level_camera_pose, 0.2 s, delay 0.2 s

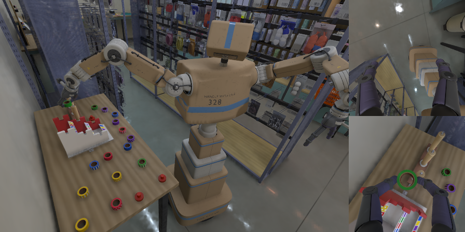R -590 575 851, -52 82 24, 43 0 90, 38, tips 0 -27 146, 0 27 146. L 684 538 575, 0 100 0, -94 0 -34, 126, tips 0 75 146, 0 -74 147. Base. Camera 772, 3 60 80, 100 -5 0
R353644463448582524543500590038t500500500i500500500 L671635394500600500406500466126t500500500i500500500 B500500500

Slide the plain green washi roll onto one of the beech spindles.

R351649476449582528548500588023t500511497i500484495
